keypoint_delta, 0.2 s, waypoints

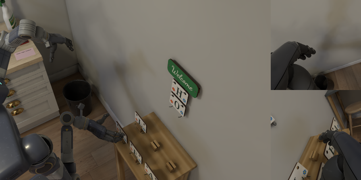R -101 1245 810, 78 38 49, 53 0 -85, 96, tips 15 -24 116, 21 117 117, 4 119 118, -12 119 114, -28 115 94. L -360 1003 1058, 0 100 0, -72 0 -70, 96, tips 15 12 123, 21 -106 124, 4 -106 125, -13 -107 122, -28 -104 102. Base. Camera 1428, 0 77 64, 100 0 0

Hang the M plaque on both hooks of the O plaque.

R490539506500501499500501500t500500500i500501500m500499500r500499500l500500501 L500500500500501500500500500 B500500500
